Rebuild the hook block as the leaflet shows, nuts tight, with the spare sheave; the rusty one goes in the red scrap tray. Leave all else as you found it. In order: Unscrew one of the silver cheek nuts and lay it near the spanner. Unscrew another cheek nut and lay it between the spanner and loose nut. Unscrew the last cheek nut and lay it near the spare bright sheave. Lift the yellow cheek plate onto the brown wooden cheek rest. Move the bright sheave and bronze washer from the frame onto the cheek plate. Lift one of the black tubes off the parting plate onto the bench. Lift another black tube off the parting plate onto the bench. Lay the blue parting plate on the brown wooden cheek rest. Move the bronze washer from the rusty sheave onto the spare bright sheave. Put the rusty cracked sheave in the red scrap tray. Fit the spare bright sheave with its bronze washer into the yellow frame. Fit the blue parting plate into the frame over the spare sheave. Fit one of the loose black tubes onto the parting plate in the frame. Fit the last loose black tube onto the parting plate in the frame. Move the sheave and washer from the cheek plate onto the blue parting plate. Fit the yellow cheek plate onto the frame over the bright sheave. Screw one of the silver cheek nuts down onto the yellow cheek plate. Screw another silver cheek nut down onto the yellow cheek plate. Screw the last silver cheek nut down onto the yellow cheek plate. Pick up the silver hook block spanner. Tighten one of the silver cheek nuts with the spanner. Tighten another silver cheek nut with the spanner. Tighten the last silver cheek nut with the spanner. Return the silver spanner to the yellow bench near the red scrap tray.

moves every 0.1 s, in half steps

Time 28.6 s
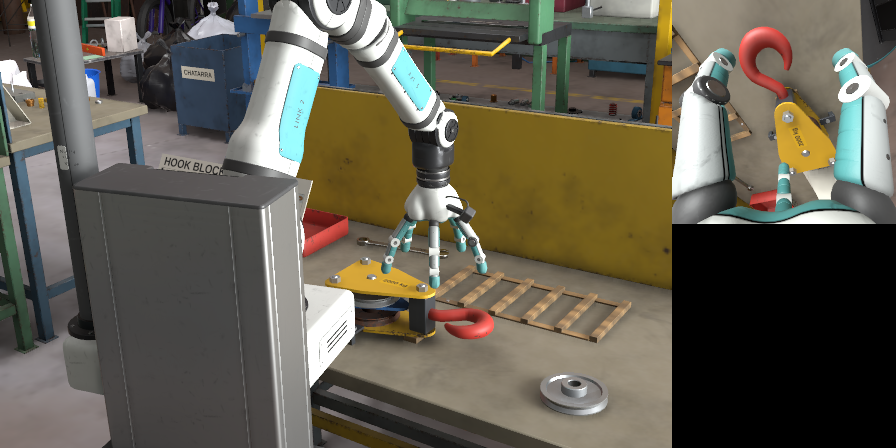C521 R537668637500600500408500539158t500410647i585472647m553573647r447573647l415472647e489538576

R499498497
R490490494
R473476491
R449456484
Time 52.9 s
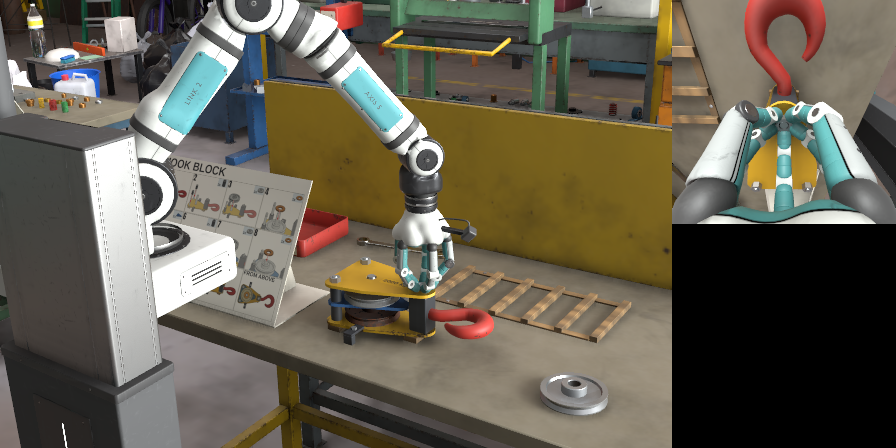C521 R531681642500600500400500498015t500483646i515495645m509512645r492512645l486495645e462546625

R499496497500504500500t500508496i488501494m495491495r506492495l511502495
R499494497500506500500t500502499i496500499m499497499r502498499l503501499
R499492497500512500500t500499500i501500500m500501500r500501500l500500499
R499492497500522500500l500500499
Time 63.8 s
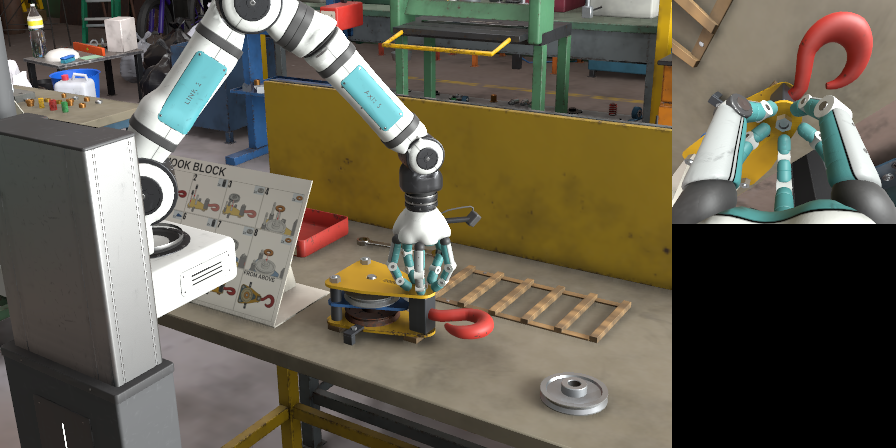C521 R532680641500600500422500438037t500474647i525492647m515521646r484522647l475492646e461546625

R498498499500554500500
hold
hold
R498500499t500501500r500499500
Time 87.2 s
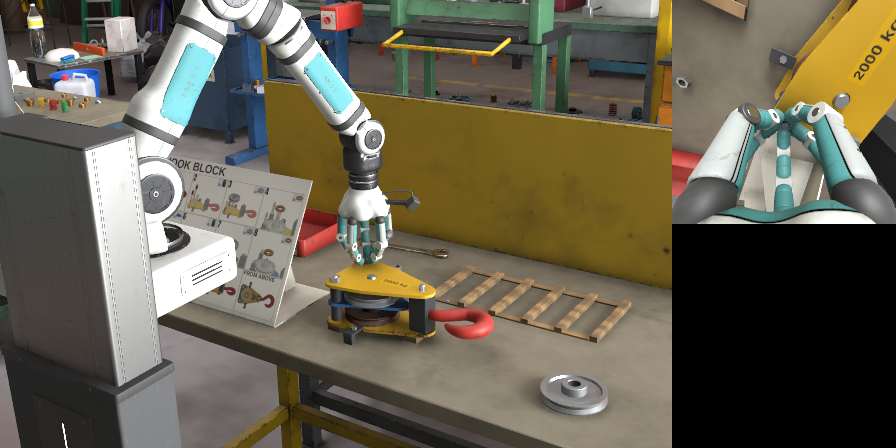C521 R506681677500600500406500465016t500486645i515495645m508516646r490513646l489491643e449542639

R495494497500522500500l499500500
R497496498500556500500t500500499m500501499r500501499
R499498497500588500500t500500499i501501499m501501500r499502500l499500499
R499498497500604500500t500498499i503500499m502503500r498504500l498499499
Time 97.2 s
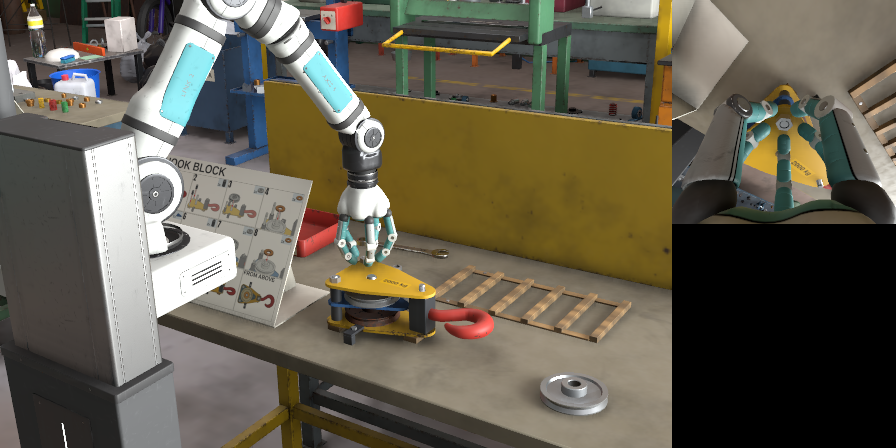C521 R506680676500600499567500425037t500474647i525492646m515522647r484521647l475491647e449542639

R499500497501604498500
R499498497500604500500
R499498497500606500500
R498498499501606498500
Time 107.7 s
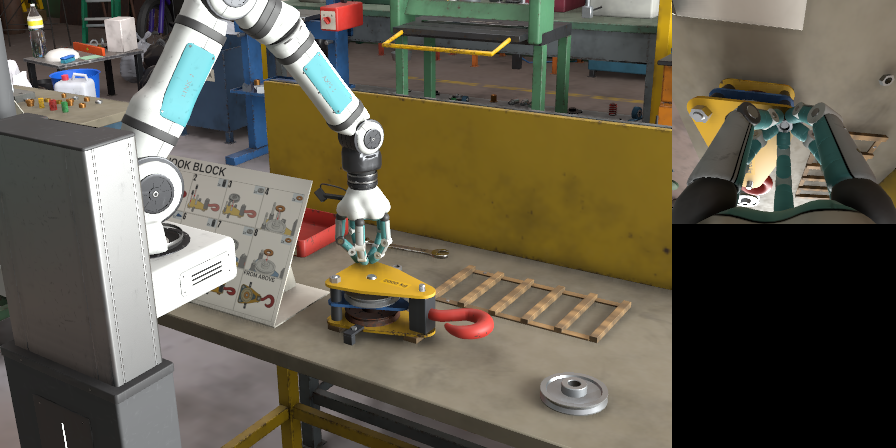C521 R506681676500600499598500521015t500486645i515495645m509514645r490512645l486496645e449542639

R498496499500394500500
R498498499500394500500
R497498501500394500500
R497496501499394502500
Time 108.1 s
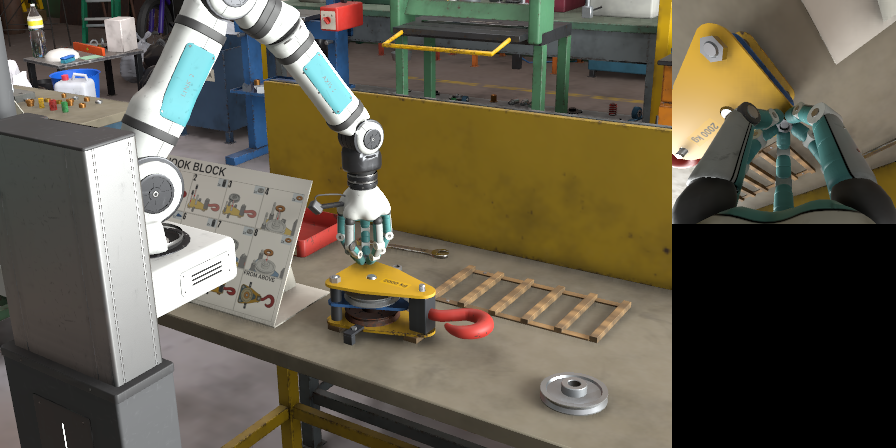C521 R506681676501600500554500584015t500485645i515495645m509514645r490512645l486496645e449542639

R497496501499396502500
R498498499500396500500i486506491r511490491l514506491
R497498498500394500500
R497496498500394500500
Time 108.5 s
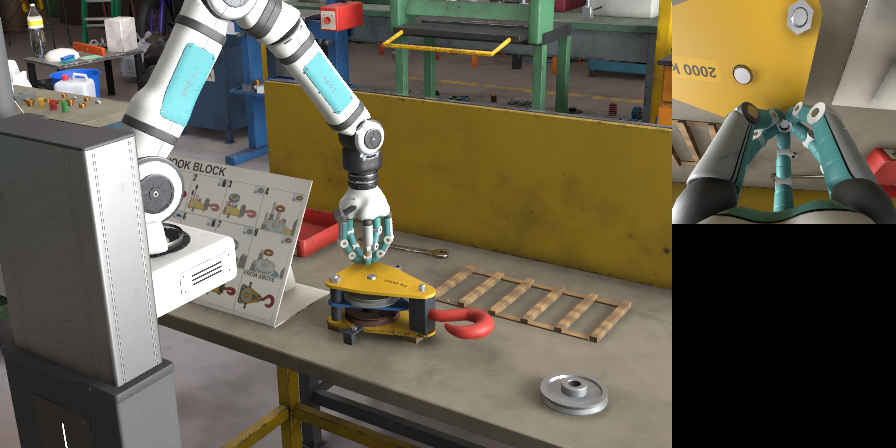C521 R506681676500600500479500598015t500485645i515495645m509514645r491512645l486496645e449542639

R497498498500394500500
R497498498500394500500
R497496498499394502500
R497498498499394502500
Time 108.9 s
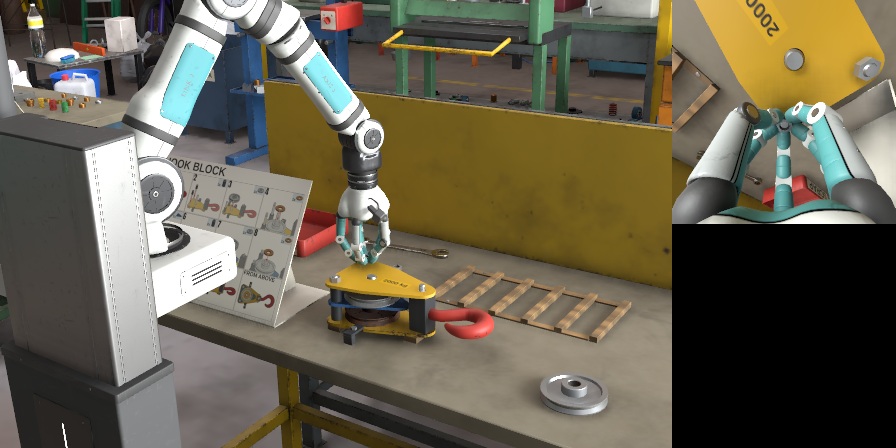C521 R506681676500600500416500554015t500485645i515495645m509514645r491512645l486496645e449542639

R497498498500394500500
R497496498500394500500i487507491m493485490r510490492l513506491
R497498498500396500500
R498498496500422500500
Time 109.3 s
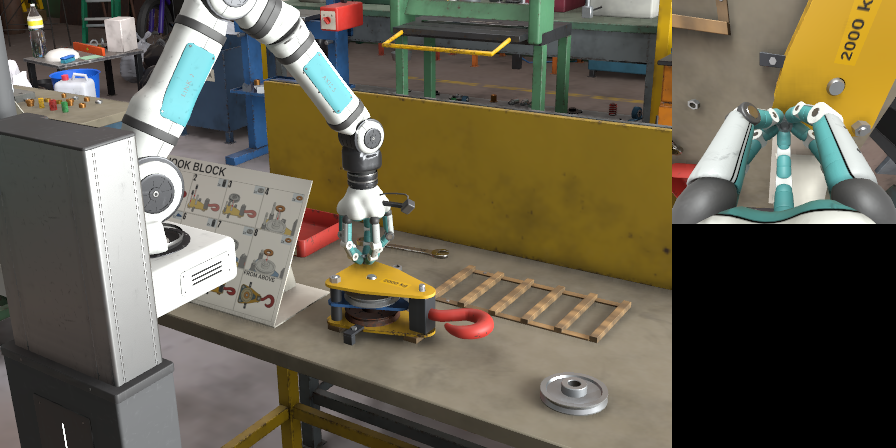C521 R506681677500600500402500479015t500485645i516495645m510514645r491512645l487496645e449542639

R498496496500464500500
hold
hold
R499498497500500500500
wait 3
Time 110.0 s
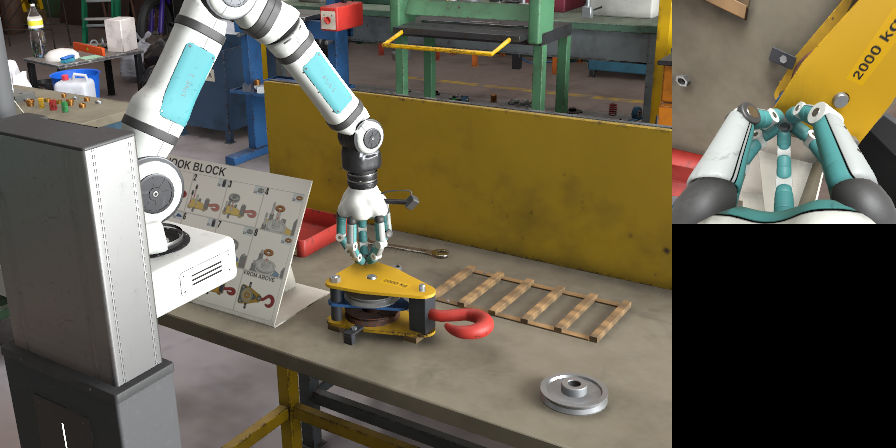C521 R506681677501600500407500463015t500485645i516495645m510514645r491512645l487496645e449542639

hold
Rt500511494i486508491m491485490r510490492l513505492
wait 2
R499498497500502500500t500510494i487507492m492486491r510491493l512504493
R498496496500506500500t500504498i494503497m496494497r504496497l505502497
R498496496500512500500t500499500i500500501m500499500r500499500l499500500
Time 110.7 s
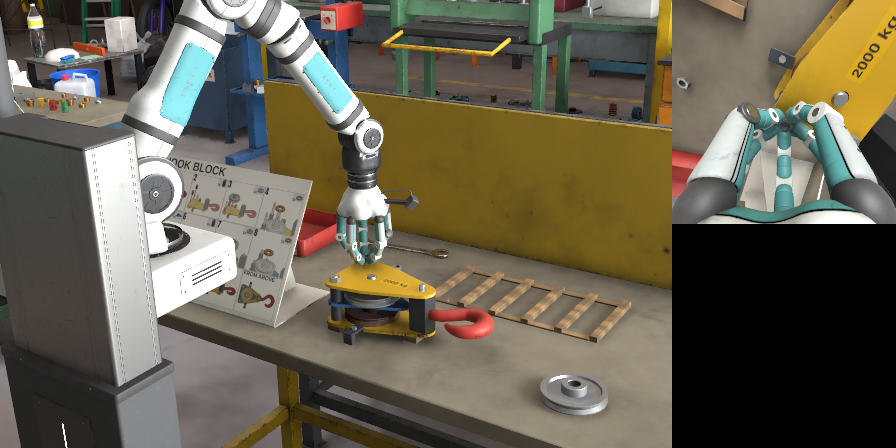C521 R506680677501600500406500466016t500485646i516495646m510514646r491513645l486496645e449542639

R498496496502522501500i501500500m500501500r499500500
R499496497502554501500m501501500r500501500
R499498497500586500500t500500499i501501499r500501499l500500499
R498498499500602500500t500499499i502500499m501502499r499502499l499499499
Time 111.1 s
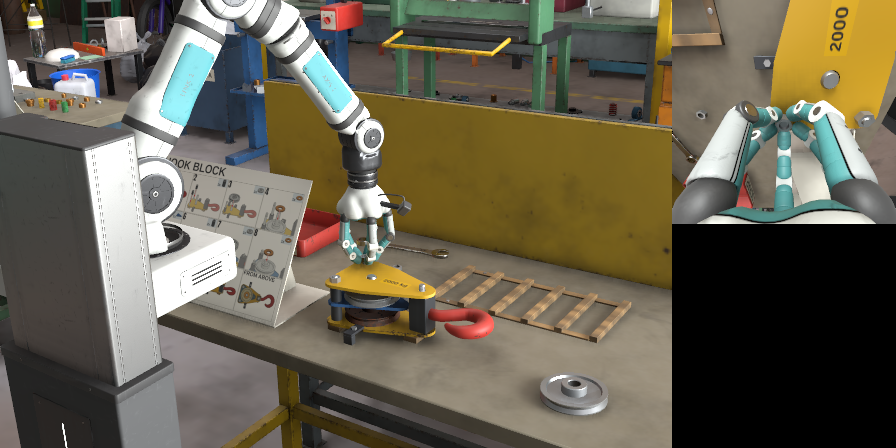C521 R506680676500600500401500512019t500483646i518494646m511515646r490514645l484496645e449542638

R498498499500606500500t500494500i506499500m503505500r496505500l494497500
R499498497500606500500t500490500i508498500m504506500r495507501l491496500
R499498497500606500500m504505501l492497501
R500498500500606500500t500496501i503499501r497504501
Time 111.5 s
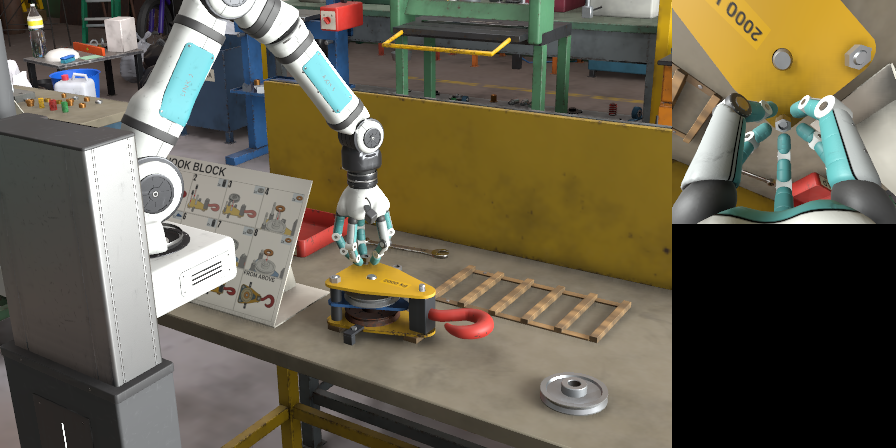C521 R506680676500600500439500579035t500473646i525493646m515520646r486520646l476492645e449542638

R500498500500606500500i501499501l498499501
R498498499500604500500r499501501
R499498497500604500500
R499498497500606500500
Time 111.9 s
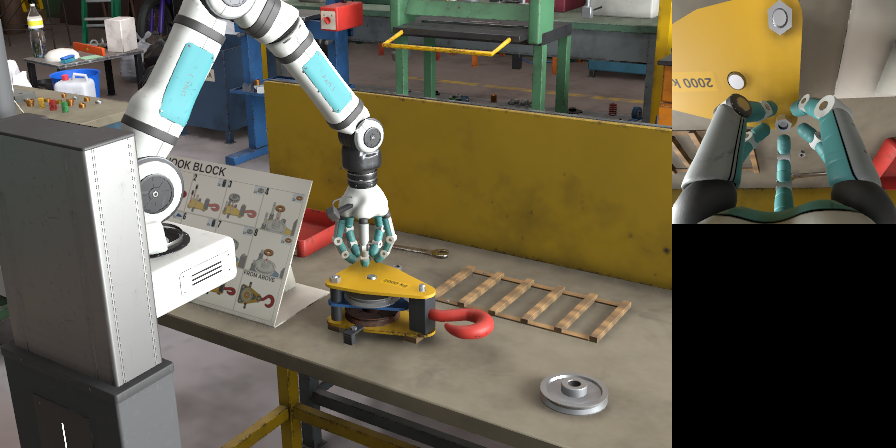C521 R506680676500600500513500599037t500473647i525492647m515521646r484522647l475492646e449542638

R501500498500606500500
R498500499500606500500
R498498499501606498500
R499498497501606498500
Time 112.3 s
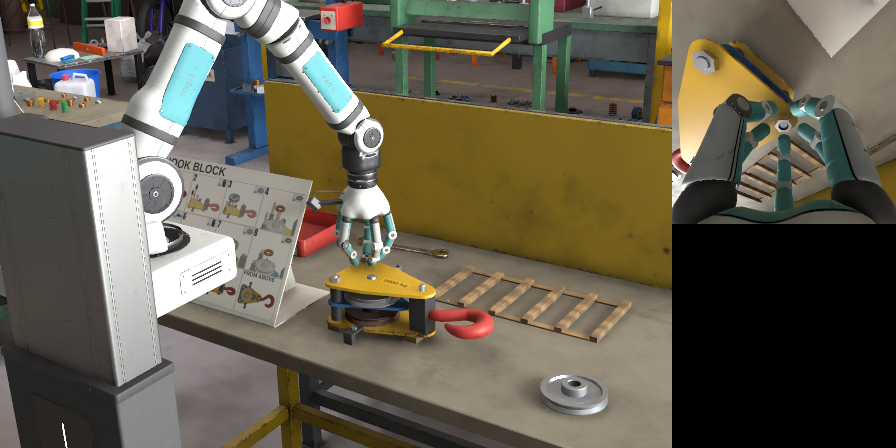C521 R506680676500600500579500561037t500473647i525492647m515521646r484522647l475492646e449542639

R499498497500604500500
R501498498500604500500
R500498500500606500500
R498498499500606500500
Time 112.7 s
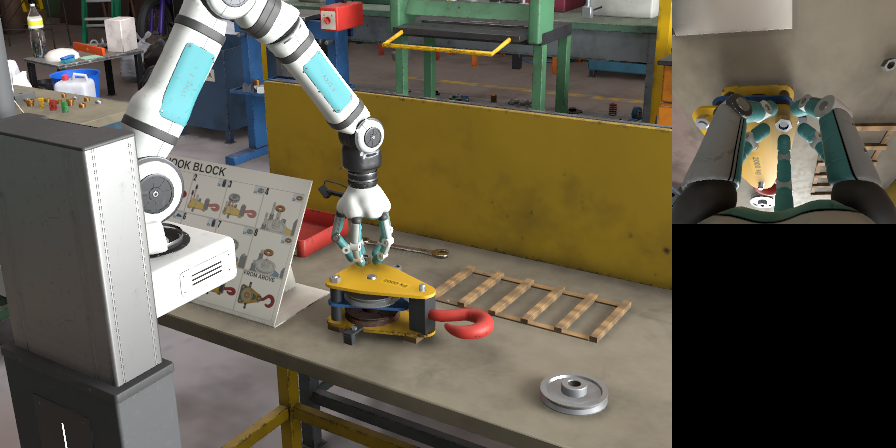C521 R506680677500600499599500487037t500473647i525492647m515521646r484522647l475492646e449542639

R499498497501606498500
R499500497501606498500
R499500497500604500500
R499498497500604500500
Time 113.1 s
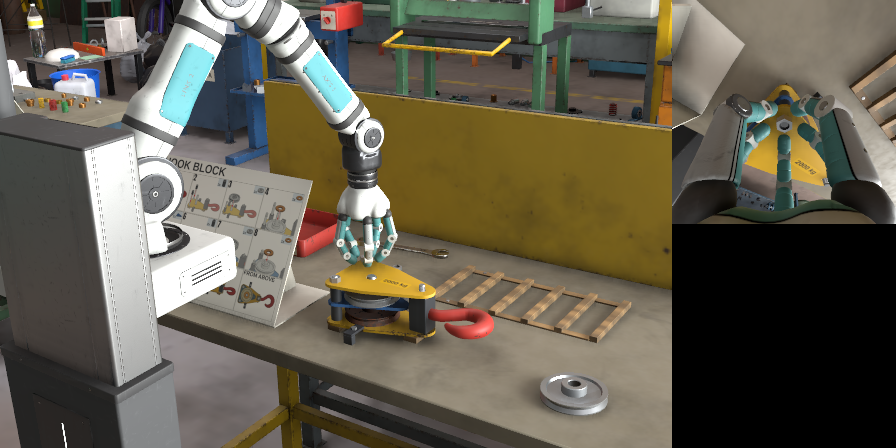C521 R506680676500600499568500427037t500473647i525492647m515521646r484522647l475492646e449542639

R498498499501606498500
R498498499501606498500
R498498499500606500500
R501498498500606500500
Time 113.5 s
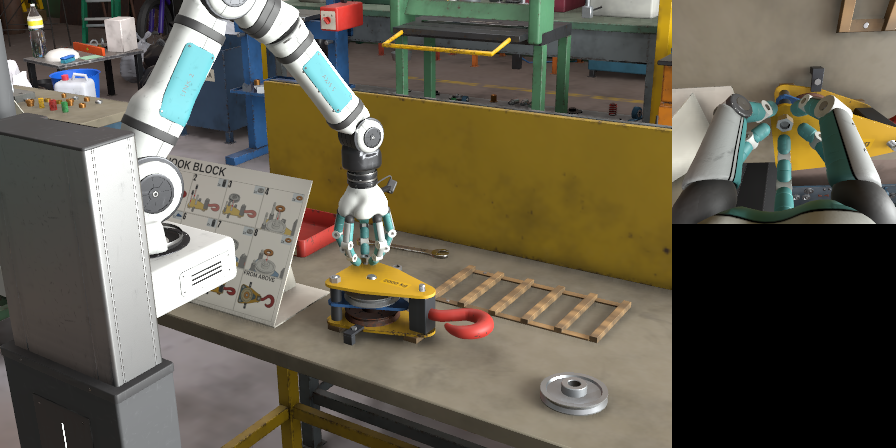C521 R506680676500600499487499401037t500473647i525492647m515521646r484522647l475492646e449542639

R499498497501606498500
R499498497501604498500
R498498499500578500500
R500500500500536500500
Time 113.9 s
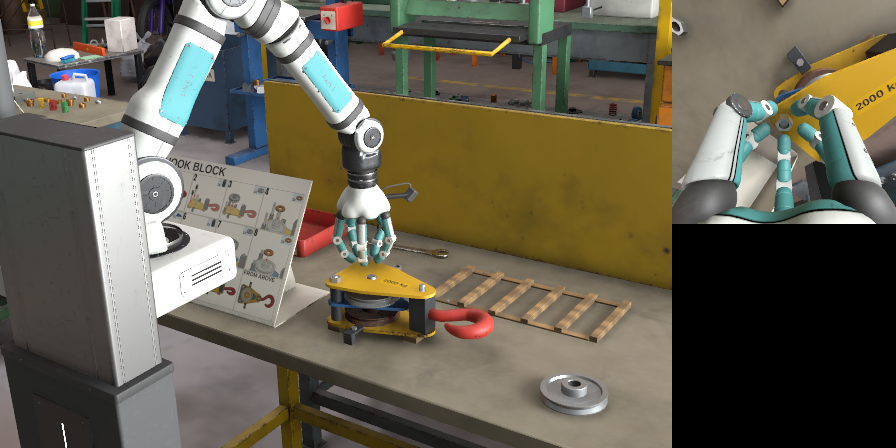C521 R506680676500600500430500429037t500473647i525492647m515521646r484522647l475492646e449542638

hold
R499498497
hold
hold
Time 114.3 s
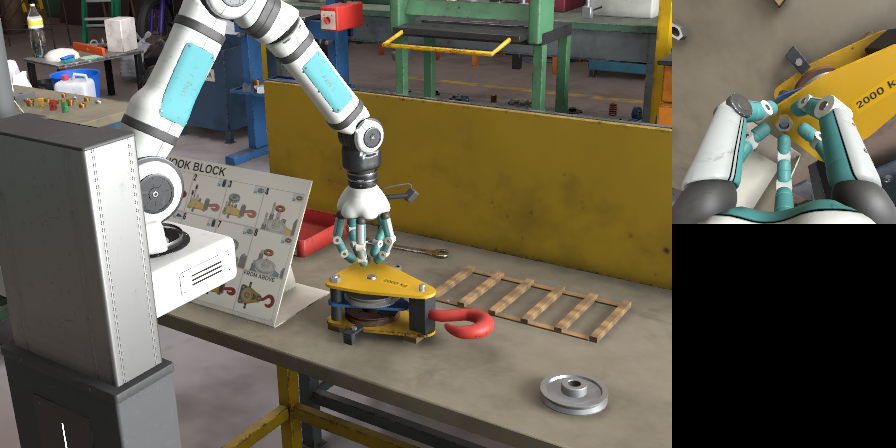C521 R506680676500600500430500429037t500473647i525492647m515521646r484522647l475492646e449542639

R498498499500498500500t500503500i498501500m500499501r501498500l501501501
R498498499500496500500t500506500i495502500m497497501r503495500l504502501
R499500497500490500500i492503500m495494500r505493500l508503500
R499500497500478500500t500505500i495501500m497495500r503496500l506502500
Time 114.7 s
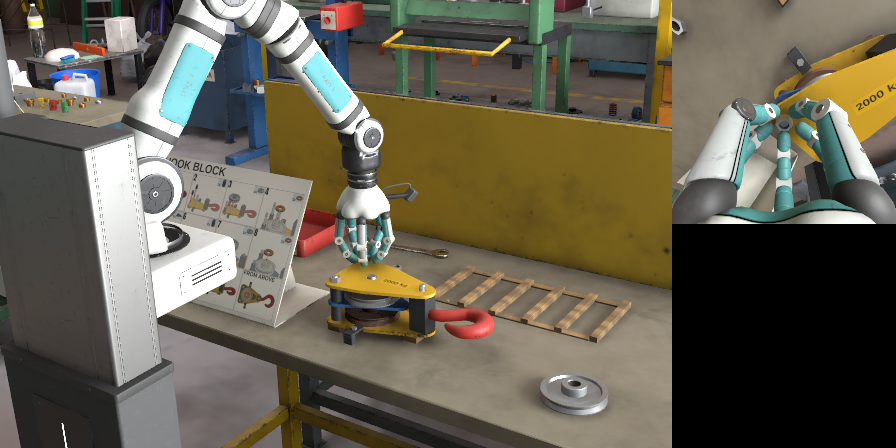C521 R506680676500600499434500425027t500479647i520494647m513518647r487517647l479494647e449542639

R499498497500446500500t500505500i495502500m497495500r504495500l506502500
R500498500502412501500t500502499i497501499m498497499r502497499l503501499
R500498500502398501500t500501500i499500500m499499500r501499500
R499498497500396500500t500502500i497501499m498498499r502498499l503501499
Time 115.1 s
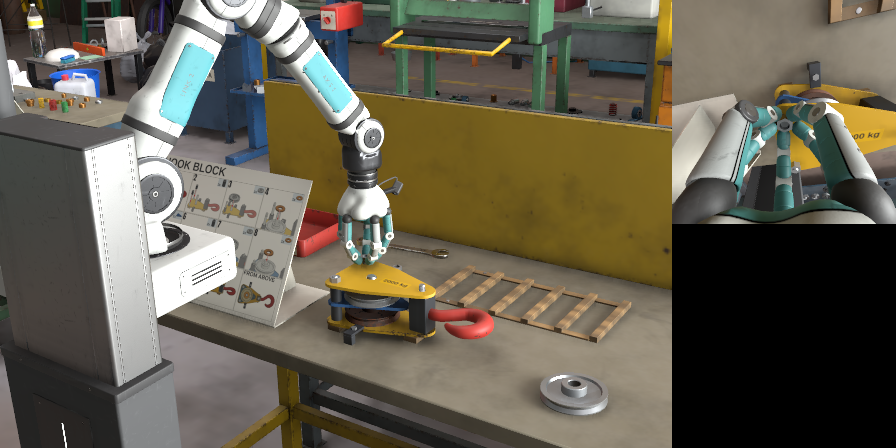C521 R506680676500600500491500400021t500482646i517495647m511515647r489514647l483495646e449542639

R499498497500394500500t500507498i491503496m494492496r506492496l509503496
R499498497500394500500t500511494i485505491m491487491r510487491l515505491
R499498497500394500500t500512493i484504491m491487491r510487491l516505491
R498498499500394500500t500509495i487502493m494490493r508490493l512504493
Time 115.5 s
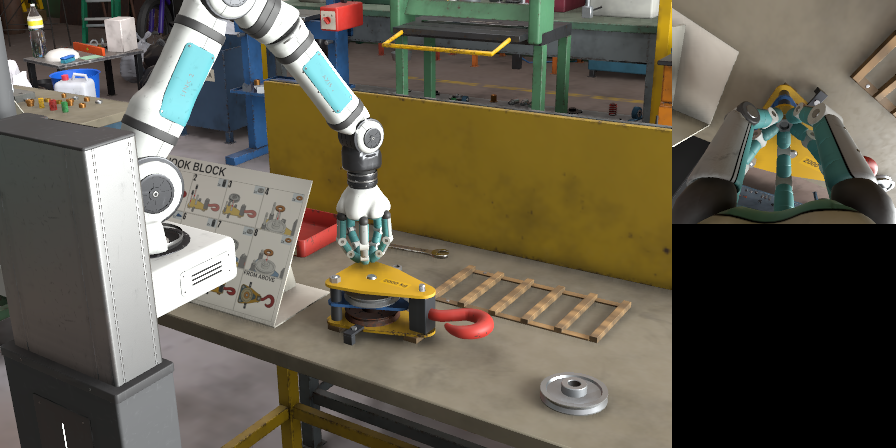C521 R506680676500600500557500418015t500484646i516496646m508513646r491512646l486495645e449542638

R498498499500394500500t500508495i489501494m495491494r507492494l510503494
R498496499500394500500t500508496i488501494
R500496500500394500500
R500498500500394500500t500509495i486501493m494489493r508490493l512504493
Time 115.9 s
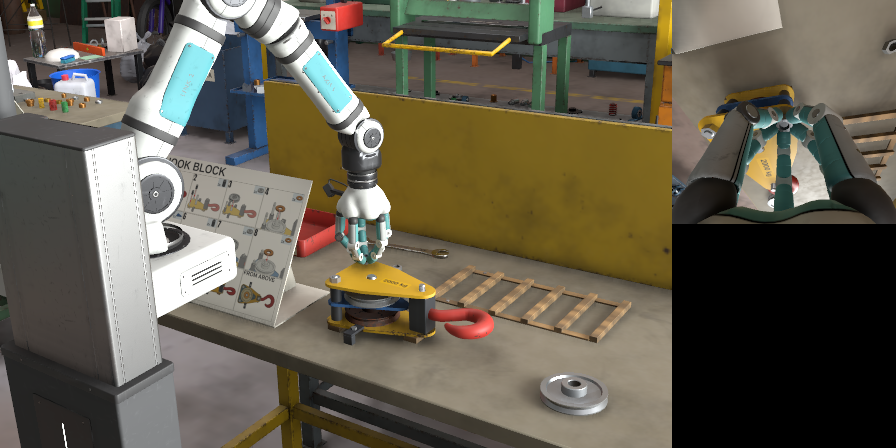C521 R506680676500600500600500492015t500484646i516496646m509513645r491512646l485495646e449542638

R498498499500396500500l513504493
R498496499500396500500
R498496499499394502500
R498498499499394502500
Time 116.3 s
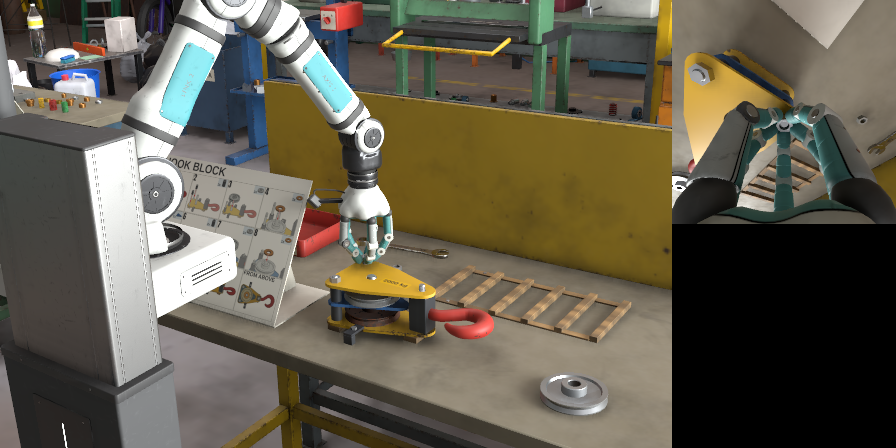C521 R506680676500600500576500564015t500484646i515496646m508513645r491512646l485496646e449542638

R498498499500394500500
R498496499500394500500
R498498499500394500500
R498498499500394500500t500510495i486500493m495489494
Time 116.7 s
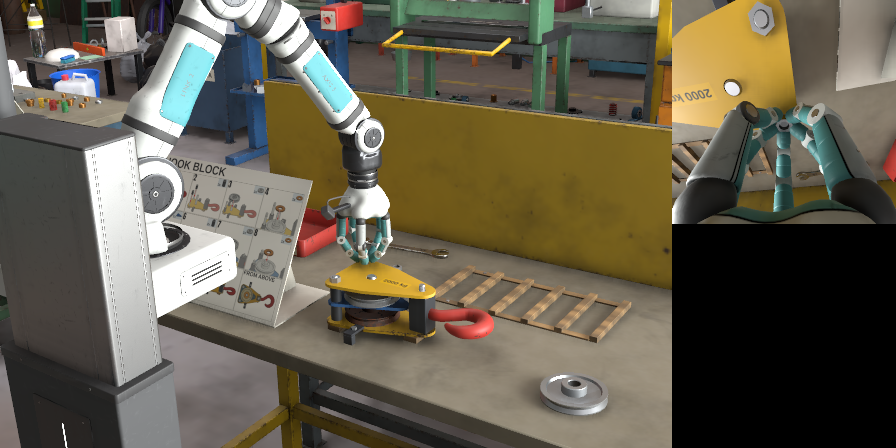C521 R506680676500600500508500600015t500484646i515496646m509513645r491512646l485495646e449542639

R498496499500394500500
R498498499500396500500
R497498498500396500500
R497498498500394500500t500509495i487501493m495491495r507492494l512503493
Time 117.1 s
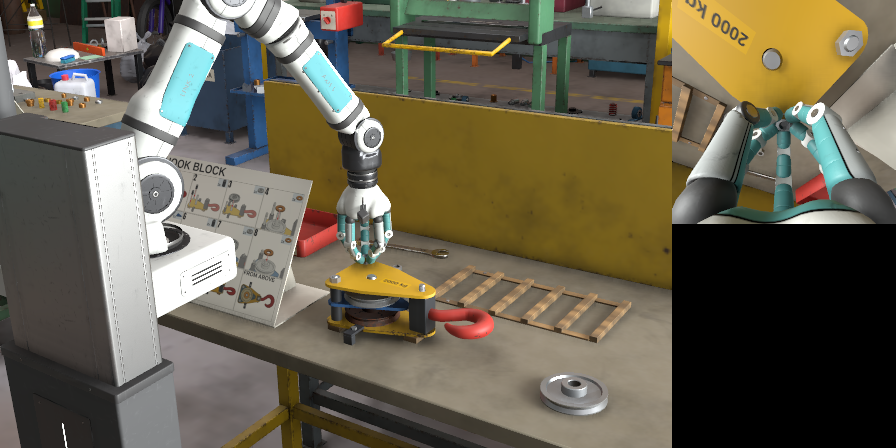C521 R506680676500600500436500577015t500483646i515495646m509512645r491512646l485496646e449542638

R498498499500394500500
R499498497500394500500i488500493m496492495
R499498497500394500500r507493495l511503494
R499498497500394500500i487500493l512503494
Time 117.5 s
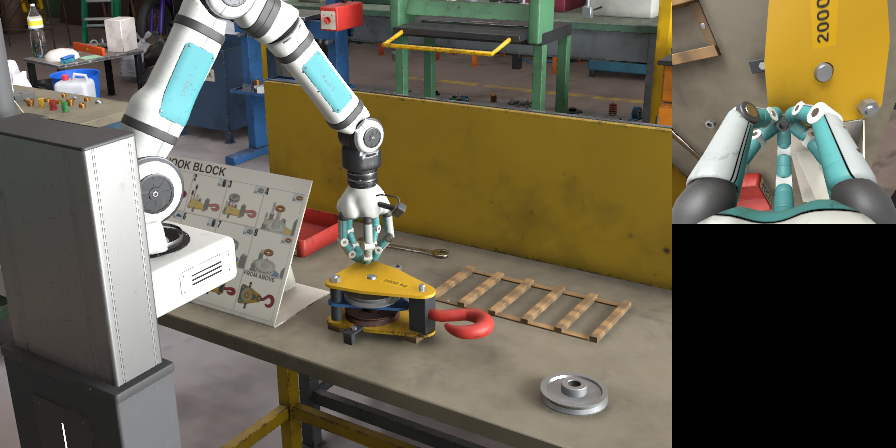C521 R506680676500600500400500508015t500483646i516495646m509512645r491512646l485495646e449542638

R499498497500396500500t500510494i486501493m495491494r507492494l512503493
R499498497500422500500r507491493l513503492
R498498499500464500500t500511494m494491494l513502492
Rt500512494i484503491m493490493r507489493l515502492
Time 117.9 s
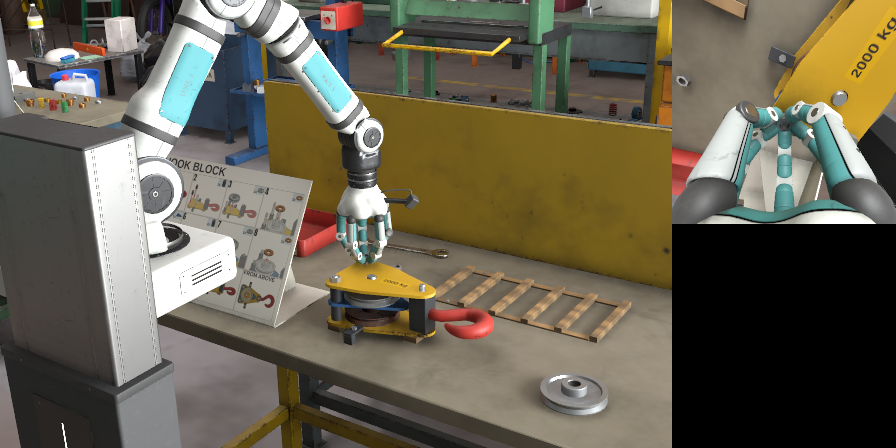C521 R506680676500600500407500464015t500483646i516494646m510512645r492512645l486496645e449542638

Rt500511494i485502492m493491494r506491494l513501493
R499498497500500500500t500510495i487502493m494493496r504493496l511501495
R499484497
R499466497r504493496l511501494
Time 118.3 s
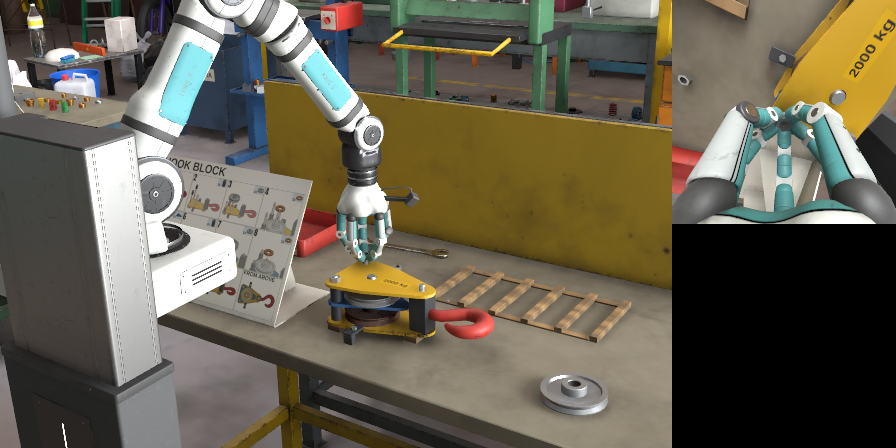C521 R506678676500600500407500464015t500483646i516494646m510512646r492512645l485496646e448541638

R500456504500508500500m495493496
R501460514500520500500
R502474532500540500500t500509495i488502494m495494496r503494496l510500495
R504490547500562500500
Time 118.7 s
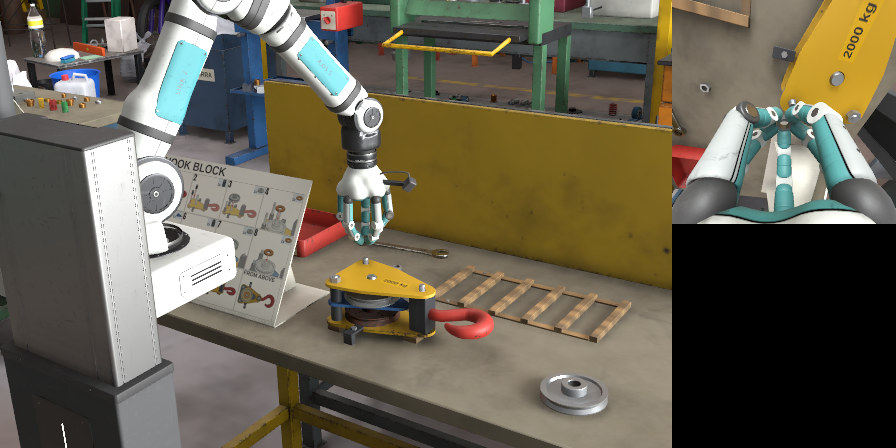C521 R506671681500600500401500485015t500483646i516495646m509512646r491512645l486495646e445540637

R505502561500580500500r504493496l511500494
R507510570500590500500t500510494i486502492m494492494r505492495l513501493
R506518571502592501500t500512493i484502491m493490493r507490494l515501492
R507522570503594499500i483502490m493489492r507489493l515502491
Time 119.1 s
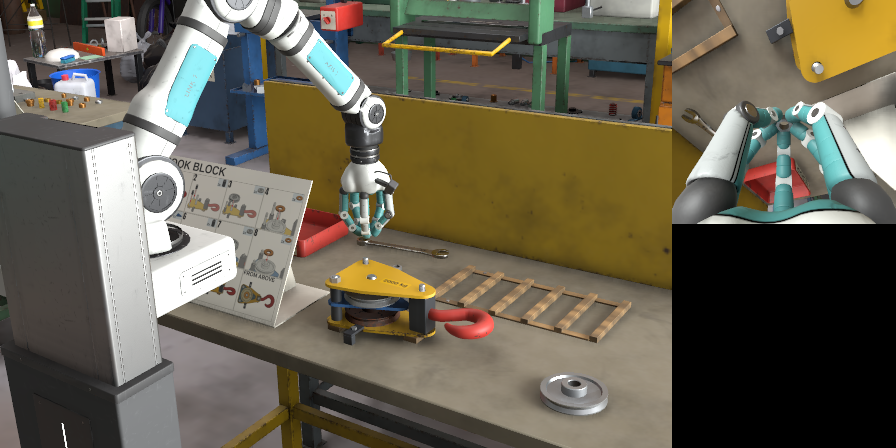C521 R508674696500600500413500549015t500483646i515495646m509512645r491512645l486495646e449544645

R506524569501594498500t500513493r508489493l516502491
R506526569500592500500i482503490m493488493
R507530570502592501500l517502491
R507532570503592499500
